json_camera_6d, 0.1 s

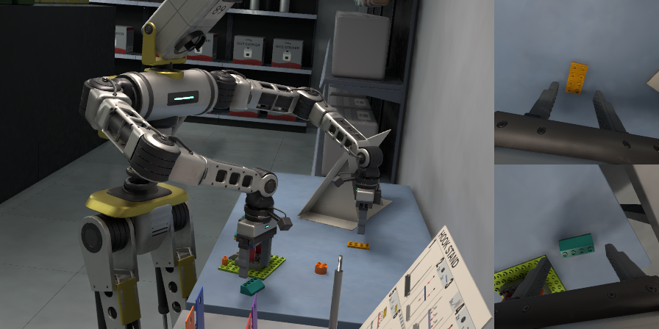R 17 244 1613, -7 97 24, -52 17 -84, 88. L 332 181 1967, -7 97 24, 18 -22 96, 55. Base. Camera 675, 7 -97 -23
{"right": {"position": [0.017, 0.244, 1.613], "rotation": [0.849, 0.185, -0.494, -0.523, 0.165, -0.836], "gripper": 0.088}, "left": {"position": [0.332, 0.181, 1.967], "rotation": [-0.982, -0.107, 0.158, 0.178, -0.221, 0.959], "gripper": 0.055}, "base": [0.000, 0.000, 0.000]}

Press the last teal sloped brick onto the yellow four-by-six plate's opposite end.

{"right": {"position": [0.015, 0.267, 1.618], "rotation": [0.849, 0.185, -0.494, -0.523, 0.165, -0.836], "gripper": 0.088}, "left": {"position": [0.332, 0.181, 1.967], "rotation": [-0.982, -0.107, 0.158, 0.178, -0.221, 0.959], "gripper": 0.055}, "base": [0.000, 0.000, 0.000]}
